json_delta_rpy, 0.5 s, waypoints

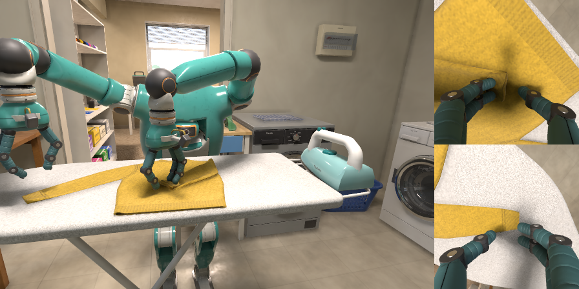R 521 -382 956, -1 1 -100, 61 -79 -1, 33, tips 0 -26 146, 12 25 147, -12 25 147. L 538 -94 907, -1 -1 -100, 62 -79 0, 35, tips 0 27 145, 12 -25 146, -12 -25 146. Camera 1115 -94 1165, -94 22 -28, 22 98 2

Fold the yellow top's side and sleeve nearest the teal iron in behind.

{"right": {"grip": 0.27, "thumb": {"thumb_x": 0.0, "thumb_y": -0.3, "thumb_z": 0.1}, "index": {"index_x": 0.0, "index_y": 0.3, "index_z": 0.2}, "middle": {"middle_x": 0.0, "middle_y": 0.3, "middle_z": 0.2}}, "left": {"position": {"x": 1.1, "y": -1.7, "z": 3.2}, "grip": 0.27, "thumb": {"thumb_x": 0.0, "thumb_y": -0.2, "thumb_z": -0.1}, "middle": {"middle_x": 0.0, "middle_y": -0.1, "middle_z": -0.1}}}
